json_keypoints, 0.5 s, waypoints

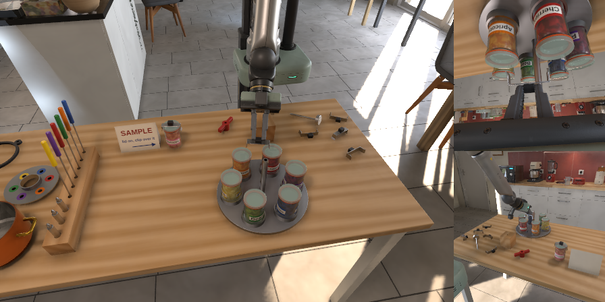R 616 -159 164, 76 -19 -62, 24 97 -1, 17. Base. Camera 1168 -326 667, -71 10 -70, 15 99 -2
{"arm": {"points": [525.1, -136.1, 239.0, 611.6, -176.9, 164.3, 620.4, -141.2, 164.0]}, "base": [0.0, 0.0, 0.000]}

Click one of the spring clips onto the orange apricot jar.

{"arm": {"points": [502.6, -185.4, 198.9, 606.9, -218.2, 147.4, 611.8, -190.9, 147.4]}, "base": [0.0, -0.2, 0.000]}
